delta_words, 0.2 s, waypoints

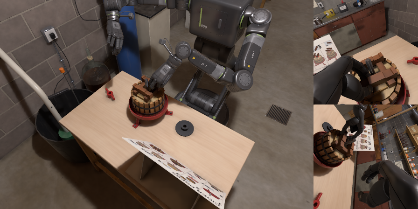R -237 627 862, -35 87 -35, 49 -15 -86, 28, tips 15 25 125, 23 68 125, 6 68 125, -10 40 66, -22 39 60. L -34 729 723, -28 94 20, 64 3 77, 15, tips 14 -30 124, 23 -61 125, 7 -61 126, -10 -43 56, -22 -41 51. Base. Camera 949, -2 78 63, 100 3 0

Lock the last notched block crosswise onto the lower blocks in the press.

R right 0 tipaway 0 close 1t500500500i500500500m500500500r500500500l500500500 L down 2 close 15t501486496i500506498m499507497r500501500l500500500 B500500500
